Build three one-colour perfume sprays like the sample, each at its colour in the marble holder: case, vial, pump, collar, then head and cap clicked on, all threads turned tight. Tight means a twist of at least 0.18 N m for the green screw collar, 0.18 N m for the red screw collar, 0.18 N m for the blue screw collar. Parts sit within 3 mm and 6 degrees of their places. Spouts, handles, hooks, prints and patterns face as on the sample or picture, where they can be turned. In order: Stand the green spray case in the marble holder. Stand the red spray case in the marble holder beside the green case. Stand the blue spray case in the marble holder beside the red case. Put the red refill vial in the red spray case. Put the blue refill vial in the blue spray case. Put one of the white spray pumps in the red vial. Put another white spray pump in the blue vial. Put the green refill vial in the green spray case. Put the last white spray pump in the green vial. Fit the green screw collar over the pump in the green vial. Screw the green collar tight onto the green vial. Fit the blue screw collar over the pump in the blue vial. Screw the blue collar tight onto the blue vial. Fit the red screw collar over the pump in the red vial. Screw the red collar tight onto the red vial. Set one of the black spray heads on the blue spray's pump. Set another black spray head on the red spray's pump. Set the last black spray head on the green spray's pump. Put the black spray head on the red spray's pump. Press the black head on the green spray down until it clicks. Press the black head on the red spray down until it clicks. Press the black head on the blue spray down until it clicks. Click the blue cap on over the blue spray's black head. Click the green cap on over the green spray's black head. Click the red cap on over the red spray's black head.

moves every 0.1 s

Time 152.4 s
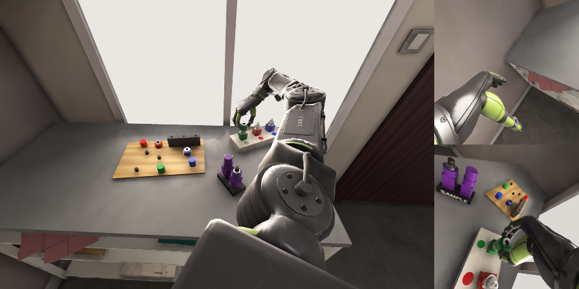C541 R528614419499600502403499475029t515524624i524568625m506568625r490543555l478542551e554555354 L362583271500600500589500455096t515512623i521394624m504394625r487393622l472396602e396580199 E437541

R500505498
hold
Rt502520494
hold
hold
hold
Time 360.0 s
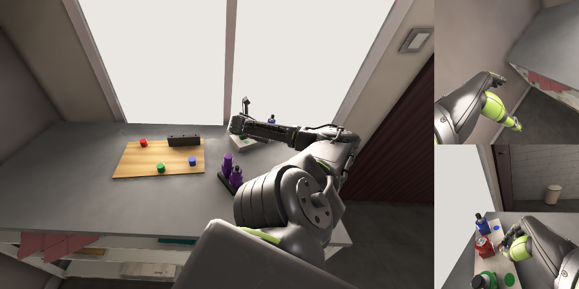C541 R549621413512573567598500482003t516534624i516560625m507544568r491541561l479540555e574574337 L362582271500600500589500455096t515512623i521394624m504394625r487393622l472396602e396580199 E437541

R503487497495496497500
R505489496492494494500
R506494495490491492500
R507497495488490492500
R507498495487490491500e505496496
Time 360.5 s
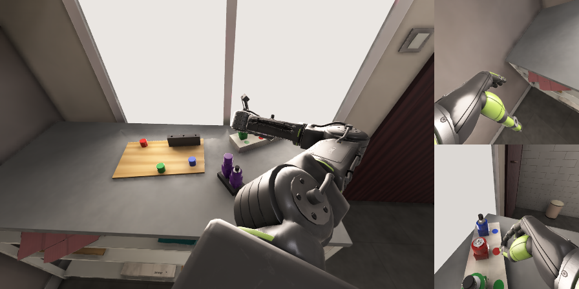C541 R551617411512581558599489495003t516534624i516560625m507544568r491541561l479540555e577571335 L362582271500600500589500455096t515512623i521394624m504394625r487393622l472396602e396580199 E437541

R507498495487490491500
R507498495488490491500
R507498494488490491500
R506498494487490491500
R506498495487490491500
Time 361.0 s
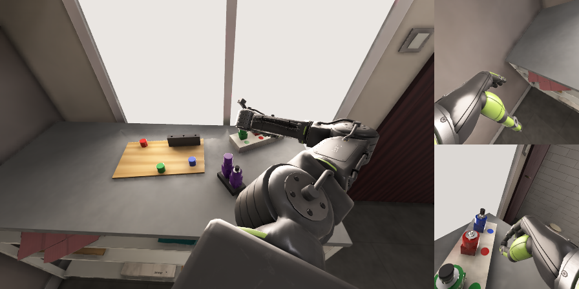C541 R556617408518591537594473521003t516534624i516560625m507544568r491541561l479540555e579568334 L362582271500600500589500455096t515512623i521394624m504394625r487393622l472396602e396580199 E437541

R507498495487489491500
R507498495488489491500
R506499495488490491500
R506499495487490491500
R506499495487490491500
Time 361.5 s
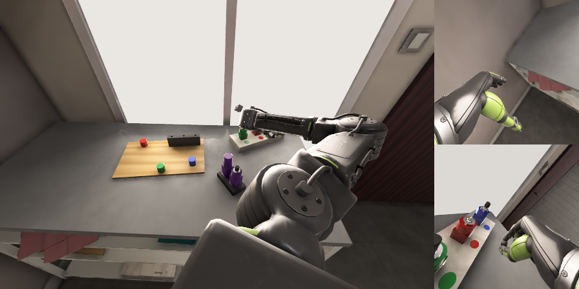C541 R559617405527594521583466544003t516534624i516560625m507544568r491541561l479540555e580563333 L362582271500600500589500455096t515512623i521394624m504394625r487393622l472396602e396580199 E437541

R506499494487490491500
R506499494488489491500
R506499494488489491500e502495498
R506499494487490491500e502497498
R506499495487490491500
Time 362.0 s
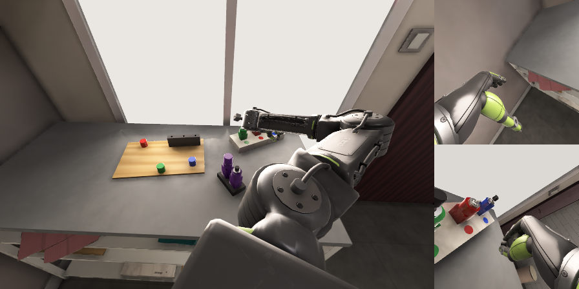C541 R563618402543590503564468570003t516534624i516560625m507544568r491541561l479540555e581560332 L362583271500600500589500455096t515512623i521394624m504394625r487393622l472396602e396580199 E437541

R506500495488490491500t501503499
R506500494488490491500
R506499494487490491500
R506499494487490492500
R506500494487489492500
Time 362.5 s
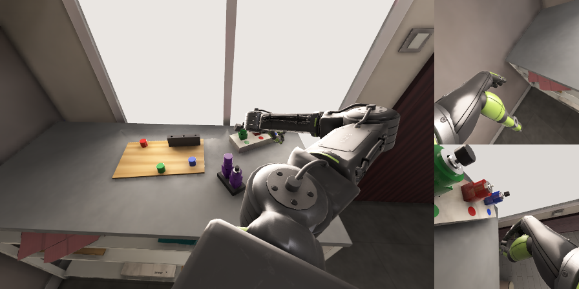C541 R567618399558581491543479588003t516534624i516560625m507544568r491541561l479540555e582556332 L362583271500600500589500455096t515512623i521394624m504394625r487393622l472396602e396580199 E437541

R506500493488489491500
R506502493488490491500
R505512494489491492500
R504522495491493494500
R503528497494496496500e492503511
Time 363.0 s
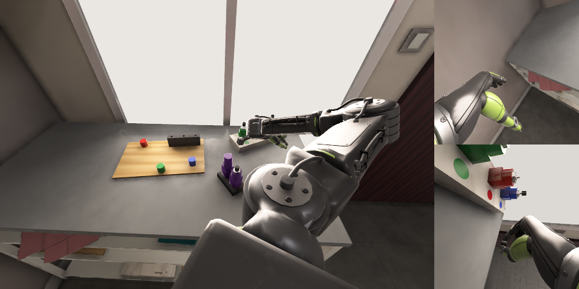C541 R571623396572569487524494597003t516534624i516560625m507544568r491541561l479540555e581553334 L362582271500600500589500455096t515512623i521394624m504394625r487393622l472396602e396580199 E437541

R501529498e490506512 Le501501501
R500525499e490505511
R499519499e492503508
R500510498e495503505
hold
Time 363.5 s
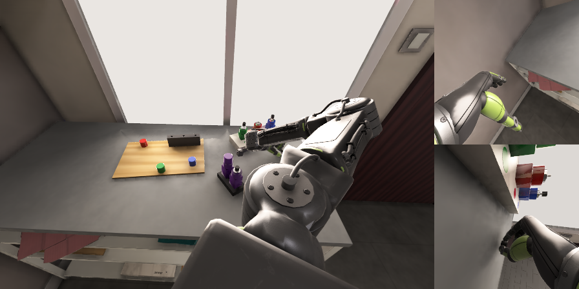C541 R571635395573567486523495597003t516534624i516560625m507544568r491541561l479540555e576555339 L362583271500600500589500455096t515512623i521394624m504394625r487393622l472396602e396580199 E437541

hold
R500499499
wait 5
R500502499499500500500
R500504499498500500500
R500502499
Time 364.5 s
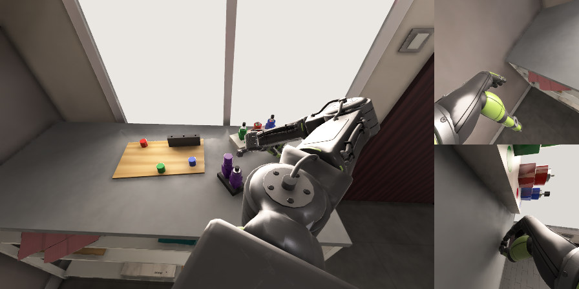C541 R571637396573567485523497597003t516534624i516560625m507544568r491541561l479540555e575555339 L362583271500600500589500455096t515512623i521394624m504394625r487393622l472396602e396580199 E437541

R500500499
hold
hold
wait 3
R500500499
R500501499
